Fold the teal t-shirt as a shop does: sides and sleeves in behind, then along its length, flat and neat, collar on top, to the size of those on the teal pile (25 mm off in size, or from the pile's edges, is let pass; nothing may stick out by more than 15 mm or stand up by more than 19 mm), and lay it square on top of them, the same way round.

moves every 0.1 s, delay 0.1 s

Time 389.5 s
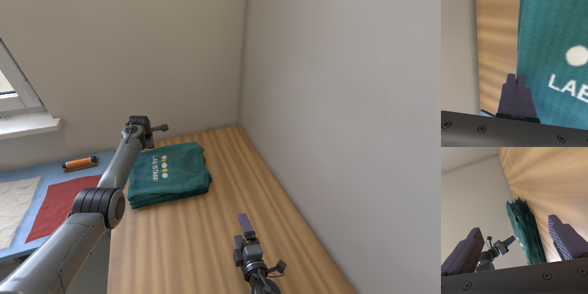C541 R518660332480521596492597477093e583598233 L421658431490589545520546414001e430608316 E536541

L518501507505500501500
L510507504
L503512501
L500515500
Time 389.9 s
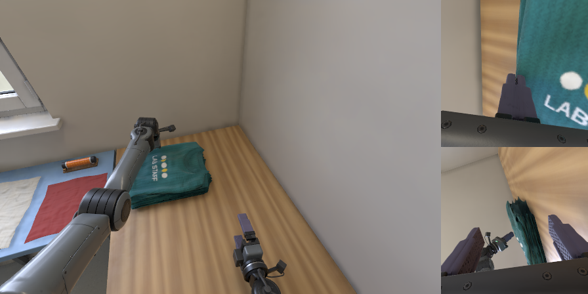C541 R518660332480521596492597477093e583598233 L426659433489587549519550416001e432608316 E536541

L500518500
L500517499
L500512499
L500507499
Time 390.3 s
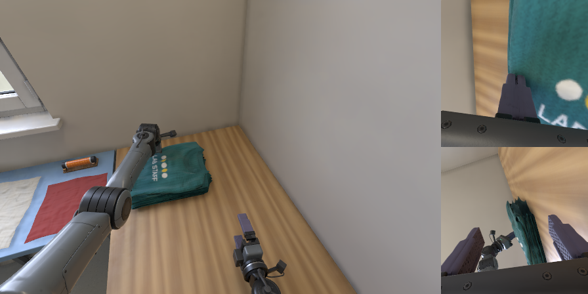C541 R518660332480521596492597477093e583598233 L426667433489586549519550416001e433607316 E536541

hold
L500496499
L500488499
L500481500
